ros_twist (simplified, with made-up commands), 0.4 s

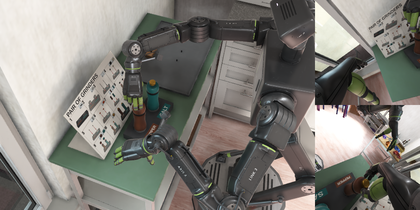R 542 99 994, 0 -1 -100, -26 96 -1, 32, tips 15 23 124, 24 70 125, 6 70 125, -10 40 66, -22 39 60. L 475 370 1025, 0 0 -100, -100 0 0, 96, tips 15 12 123, 21 -106 124, 4 -106 125, -13 -107 122, -28 -104 102. Base. Camera 260 935 2085, 15 -60 -78, -97 -23 0

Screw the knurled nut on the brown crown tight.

right_twist: {linear: {x: 0.000, y: -0.002, z: 0.000}, angular: {x: -0.01, y: -0.02, z: -0.02}}
right_gripper: {position: 0.026}
right_thumb: {thumb_x: 0.000, thumb_y: 0.010, thumb_z: 0.000}
right_index: {index_x: 0.000, index_y: -0.010, index_z: 0.000}
right_middle: {middle_x: 0.003, middle_y: -0.011, middle_z: 0.000}
right_ring: {ring_x: 0.000, ring_y: 0.000, ring_z: 0.000}
right_little: {little_x: 0.000, little_y: 0.000, little_z: 0.000}
left_twist: {linear: {x: 0.000, y: 0.000, z: 0.000}, angular: {x: 0.00, y: 0.00, z: 0.00}}
left_gripper: {position: 0.096}
left_thumb: {thumb_x: 0.000, thumb_y: 0.000, thumb_z: 0.000}
left_index: {index_x: 0.000, index_y: 0.000, index_z: 0.000}
left_middle: {middle_x: 0.000, middle_y: 0.000, middle_z: 0.000}
left_ring: {ring_x: 0.000, ring_y: 0.000, ring_z: 0.000}
left_little: {little_x: 0.000, little_y: 0.000, little_z: 0.000}
cmd_vel: {linear: {x: 0.000, y: 0.000}, angular: {z: 0.000}}
